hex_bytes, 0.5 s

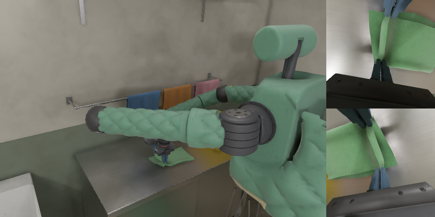R -27 901 1364, 12 99 -2, -88 10 -47, 4. L 34 901 1260, 4 99 9, 88 -8 47, 4. Base. Camera 948, 1 40 92, 100 -3 0

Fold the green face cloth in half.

800800800800800800FE57F28087F7800800800FDC800800800
